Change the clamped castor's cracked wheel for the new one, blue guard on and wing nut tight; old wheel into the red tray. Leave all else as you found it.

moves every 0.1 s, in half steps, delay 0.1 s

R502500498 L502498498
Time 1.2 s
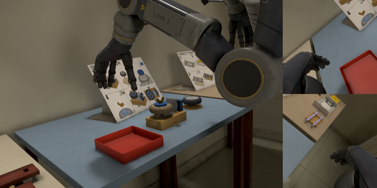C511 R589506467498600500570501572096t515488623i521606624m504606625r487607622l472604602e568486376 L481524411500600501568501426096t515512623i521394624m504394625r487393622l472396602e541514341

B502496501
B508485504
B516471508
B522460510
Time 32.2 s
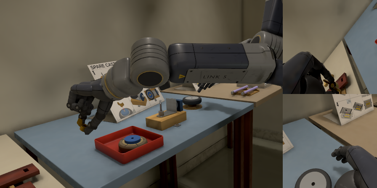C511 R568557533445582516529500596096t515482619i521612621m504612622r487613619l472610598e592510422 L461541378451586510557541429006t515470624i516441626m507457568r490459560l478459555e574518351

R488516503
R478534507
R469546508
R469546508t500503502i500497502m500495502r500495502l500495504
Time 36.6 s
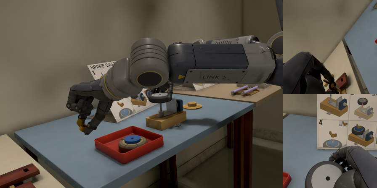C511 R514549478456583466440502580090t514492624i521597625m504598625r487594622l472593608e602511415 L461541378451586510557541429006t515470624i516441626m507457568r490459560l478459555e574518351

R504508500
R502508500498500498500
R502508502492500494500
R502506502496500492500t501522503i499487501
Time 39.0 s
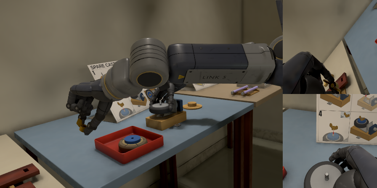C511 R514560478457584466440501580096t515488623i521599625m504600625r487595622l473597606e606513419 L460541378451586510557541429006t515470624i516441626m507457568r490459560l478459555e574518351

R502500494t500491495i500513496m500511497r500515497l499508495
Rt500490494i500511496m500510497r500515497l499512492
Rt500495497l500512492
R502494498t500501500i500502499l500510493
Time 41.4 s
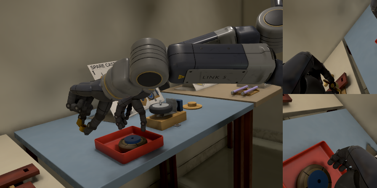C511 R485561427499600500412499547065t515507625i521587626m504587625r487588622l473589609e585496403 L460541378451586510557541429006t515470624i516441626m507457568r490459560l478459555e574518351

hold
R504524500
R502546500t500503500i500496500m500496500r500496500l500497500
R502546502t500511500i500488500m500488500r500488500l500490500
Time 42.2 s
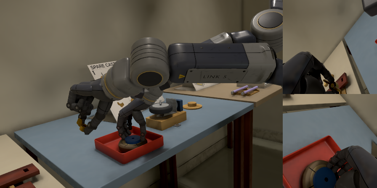C511 R485570427499600500412499547048t514512625i521576626m504574626r487574622l473576609e583497406 L461541378451586510557541429006t515470624i516441626m507457568r490459560l478459555e574518351

Rt501507499i500496499m500500499
R506508500t502513498i500492498m500498499
Rt502516498
R508502502i499491499m500496500r500499500
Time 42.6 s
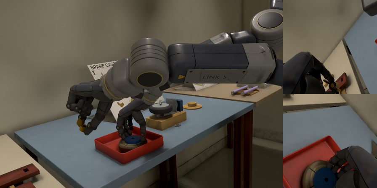C511 R485570427499600500412499547047t514512624i521575625m504574625r487570622l473572609e583497406 L461541378451586510557541429006t515470624i516441626m507457568r490459560l478459555e574518351

R510482509t502516498m500495499r500498500l500498500
R511456517i499490499
R518434531
R529424546
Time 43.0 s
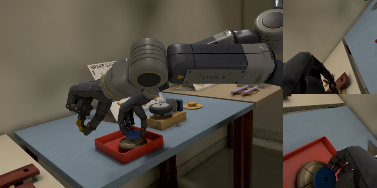C511 R486565429499600500412499547046t515514624i521576625m504574625r487568622l473570609e585498404 L460541378451586510557541429006t515470624i516441626m507457568r490459560l478459555e574518351

R537430556
R540440564e512502493
R542450573e506504498
R544458575e504508508
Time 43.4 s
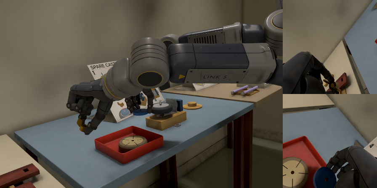C511 R494550442499600500412499547046t515514624i521576625m504574625r487568622l473570609e590498402 L461541378451586510557541429006t515470624i516441626m507457568r490459560l478459555e574518351

R546470579e503514516
R549480583e501516522
R549488585
R549496583
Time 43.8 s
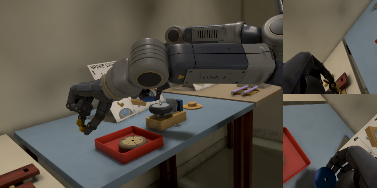C511 R503544460499600500412499547046t515514624i521576625m504574625r487568622l473570609e591501405 L460541378451586510557541429006t515470624i516441626m507457568r490459560l478459555e574519351

R548504579
R542508571t500514498
R529516548e499510520
R515524523
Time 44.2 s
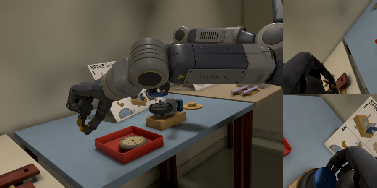C511 R512546476499600500412499547046t514514624i521576625m504574625r487568622l473570609e592506412 L461541378451586510557541429006t515470624i516441626m507457568r490459560l478459555e574518351

R506518506
R504506502
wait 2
R502500498
R502504496
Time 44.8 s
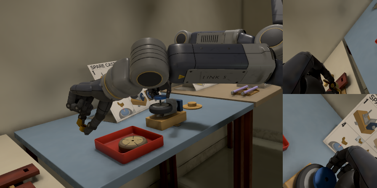C511 R513549478499600500412499547046t514514624i521576625m504574625r487568622l473570609e592507413 L461541378451586510557541429006t515470624i516441626m507457568r490459560l478459555e574519351

R502508498
R502510500
R502510500
R502508500
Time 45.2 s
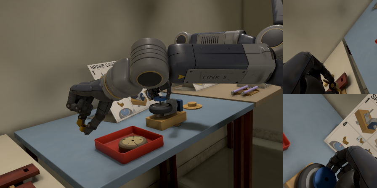C511 R513550477499600500412499547046t514514624i521576625m504574625r487568622l473570609e593507414 L461541378451586510557541429006t515470624i516441626m507457568r490459560l478459555e574519351

R502508500
R504508500
R504508500
R502510500
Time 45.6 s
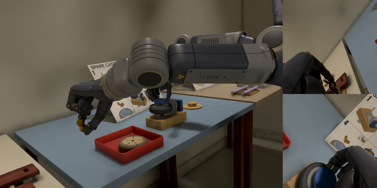C511 R513553477499600500412499547046t514514624i521576625m504574625r487568622l473570609e594508414 L460541378451586510557541429006t515470624i516441626m507457568r490459560l478459555e574519351

R502510500
R502508500
R502506500
hold
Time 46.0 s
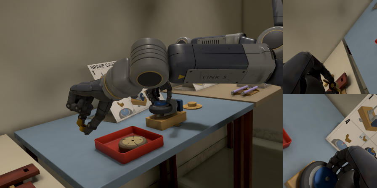C511 R513555477499600500412499547046t514514624i521576625m504574625r487568622l473570609e594508414 L461541378451586510557541429006t515470624i516441626m507457568r490459560l478459555e574519351

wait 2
R502500500t501507500i500495500m500497500
Rt500501500i500499500m500499500
Rt500499500i500501500m500502500r500502500l500502500
Rt500498500i500503500m500503500r500503500l500503500
Rt500497500i500504500m500504500r500505500l500505500
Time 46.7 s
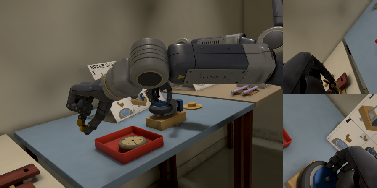C511 R513555477499600500412499547049t514512624i521577626m504576625r487569622l473571609e594508415 L461541378451586510557541429006t515470624i516441626m507457568r490459560l478459555e574519351

Rt500493500i500509500m500509500r500512500l500512500
Rt501488500i500514500m500515500r500521500l500521498
Rt501491500r500519500
Rt501496500i500506499
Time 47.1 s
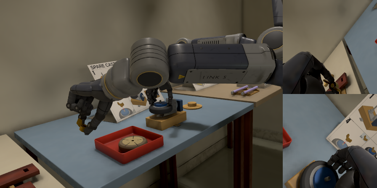C511 R513555477499600500412499547070t514503624i521589626m504588626r487586622l473589609e594508415 L461541378451586510557541429006t515470624i516441626m507457568r490459560l478459555e574519351

R504496500l500502499 L504500504500500498500t502495499
R504472500 L515500525500492492500t502494498i501505498m500499499l500500499
R506446504 L527500550501484486500r500500499
R519444519498510504500e486490491 L540500572501480482500i501506498m500499498
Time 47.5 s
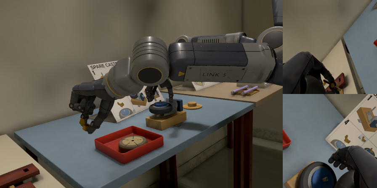C511 R513551477499600500412499547076t515501624i521592625m504592625r487593622l473594607e594508414 L462541381454589509562538431006t516470624i516441626m507456567r490459560l478459554e575518350

R536458536493520510500l500499501e494494494 L549500589501480482500t500493498r500499498l501500499
R547474547491526514500l499500500e504500498 L552498597501480484500
R553486555491532514500 L552496597503482486500t500492498i501508498m500500498l500499498
R557492557491534514500 L550496597503484488500t500491498i501509497m500500498r499499498
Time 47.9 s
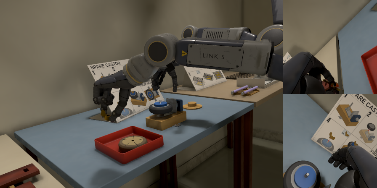C511 R521543486491600496420495560076t515501624i521592625m504592625r487593622l472594607e593507413 L473542401465594504575530441006t516469624i516441625m507455566r490458558l479459553e576518346

R557492557491532516500l500499500 L551496595501484488500t501489497i502511496m500500498
R555492555491532516500l501499501 L551498593501484486500t501488497i502512496m500500498l500500499
R557494555491534516500l501498501 L551498593503484486500t501486496i502513496r500500499
R557494555491534516500e486496507 L551498595503484486500
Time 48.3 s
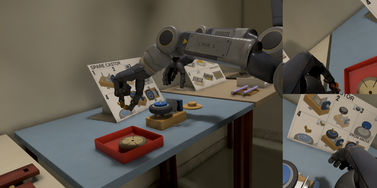C511 R532542498478597493439492579076t515501624i521592625m504592625r487593622l472593608e595508414 L484541422474597501584523451006t516469624i516442625m507455563r490457557l478458552e570519350

R557492557491532514500l500501500e479496511 L551498595501484486500e466498566
R555494555491532514500e479498517 L551498595501484488500i502513495
R557494555491532516500e479498519 L553498595501486488500
R557494555491534516500e479498523 L551498593503486486500
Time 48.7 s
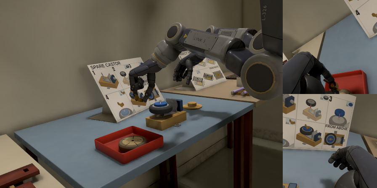C511 R543540511466594493461493592076t515501624i521592625m504592625r487593622l473594608e592508416 L495541443483599499591515461005t516469624i516442626m507455563r490457556l478459551e562518363

R555492553491534516500e478498527 L551498593503484486500
R555494553491532516500e476498531 L553498595501484486500
R553494551491532514500e476498535 L551500593501486486500
R545494545491528512500e480498531 L547510587503488488500
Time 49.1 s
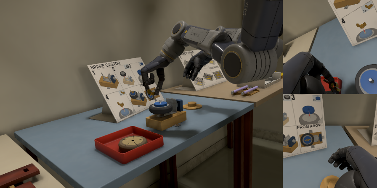C511 R555539523454589496486497599076t515501624i521592625m504592625r487593622l473593608e587507422 L507541464494600499596506473005t516469624i516442625m507455563r490457556l478459551e558513382

R536494534493522510500e482498527 L540522572503488490500
R521496517498512506500e489498515 L524532541
L509536513
L500524496502500498500t501489497i502511497
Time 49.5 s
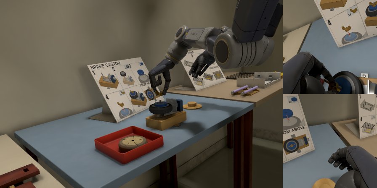C511 R561538530448585499500501600076t515501624i521592625m504592625r487593622l473593608e583507428 L514547478499600499598500479005t516469624i516442625m507455563r490457556l478459551e558506395

Lt501493498i501506498
L500500496t501495499i501505499m500500501
Li501506498r500500501l501500501
Lm500500502
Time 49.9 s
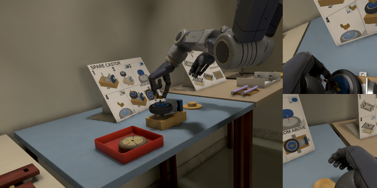C511 R561538530448586500499500600076t515501624i521592625m504592625r487593622l473593608e583507427 L514549477500600500598500479006t516469624i516441626m507455563r490457556l478459551e558506395

hold
L498498494
R500498494
hold
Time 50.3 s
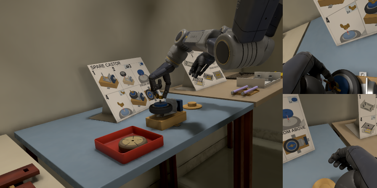C511 R561538530448586500499500600076t515501624i521592625m504592625r487593622l473593608e583507427 L514549477500600500598500479007t516470624i516441626m507455565r490457557l479459552e558507395

hold
R500498498 L500498498
hold
L498500496
L494504494
L494506494
L496502498
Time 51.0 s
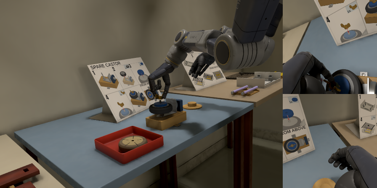C511 R561538530448586500499500600076t515501624i521592625m504592625r487593622l473593608e583507427 L513550477500600500598500479007t516470624i516441626m507455565r490457557l479459552e558507394

L500500500
L504500502
hold
L504500496
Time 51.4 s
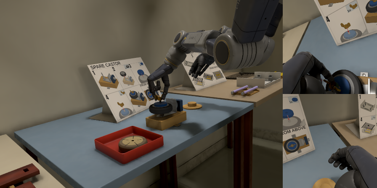C511 R561538530448586500499500600076t515501624i521592625m504592625r487593622l473593608e583507427 L513551477500600500598500479007t516470624i516441626m507455565r490457557l479459552e558507394

L502500492
L500500492
L498500496
L496502500
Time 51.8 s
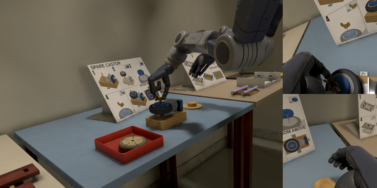C511 R561538530448586500499500600076t515501624i521592625m504592625r487593622l473593608e583507427 L513551477500600500598500479007t516470624i516441626m507455565r490457557l479459552e558507394

hold
L502500500
hold
L502502498
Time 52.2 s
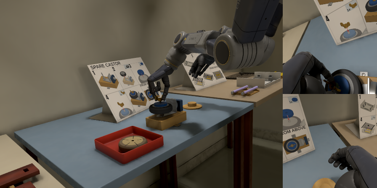C511 R561538530448586500499500600076t515501624i521592625m504592625r487593622l473593608e583507427 L513551477500600500598500479007t516470624i516442625m507455565r490457557l479459552e557507394

L500504496
L500504496
hold
Lt500493498i500504499r500500501
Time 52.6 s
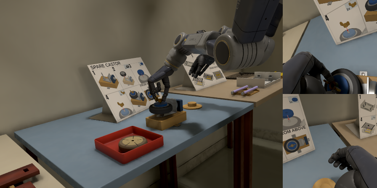C511 R561538530448586500499500600076t515501624i521592625m504592625r487593622l473593608e583507427 L513552477500600500598500479007t516470624i516442625m507455565r490457557l479459552e558507394

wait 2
Lt500497499i500503499
Lt501500500i501500500r500500499
Lt500502500i500499500
Lt500503500i500497500
L502500498t500504500i499496500
Lt500507500i499489500m500500502r500500502l500501502
Lt500514500i500483500m500499503r500500503l500500503
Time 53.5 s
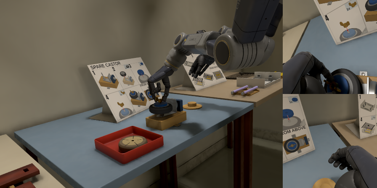C511 R561538530448586500499500600076t515501624i521592625m504592625r487593622l473593608e583507427 L513553477500600500598500479012t516474624i516439626m507455565r490457557l479459552e558507394

Lt500515500i500481500m500501506r500500504l500500503
Lt500510500m499501507r500502505l500500503
L500498496m499501505
Lm500500503r500502503
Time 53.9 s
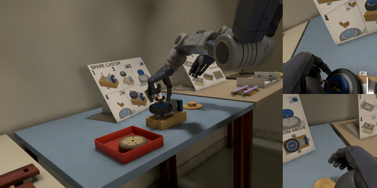C511 R561538530448586500499500600076t515501624i521592625m504592625r487593622l473593608e583507427 L513553477500600500598500479036t516488624i515419626m507456571r490458562l478459556e558507394

Lr500500502l500500502
L518496505500502500500r500500502
L545494515500504500500
L561492516500508500500l500501501
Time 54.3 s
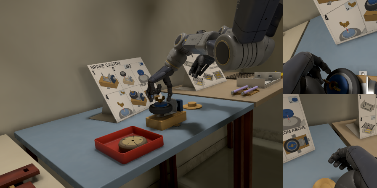C511 R561538530448586500499500600076t515501624i521592625m504592625r487593622l473593608e583507427 L514552477500600500598500479038t516489624i515417626m506456574r490460565l478459558e558507394

R502498498 L556496503500508500500l501502501
L543498484500508500500t499500500
L530500468500508500500
L515500457500508500500
